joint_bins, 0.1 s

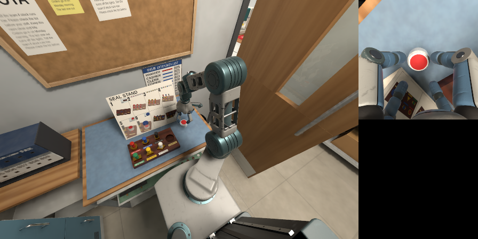R joints 59 -61 14 123 -1 43 -96, 465 -130 94, -1 1 -100, -15 99 1, 68, tips 0 -43 157, 43 0 158, 0 43 158, -43 0 158. Torso joints 585. Base. Head -26 52. Camera 8 129 750, 55 -27 -79, -44 -90 0

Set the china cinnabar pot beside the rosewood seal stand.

128 128 129 128 128 127 128 108 128 128 128 128 128 128 128 128 128 128 128 128 128 128 128 128 128 128
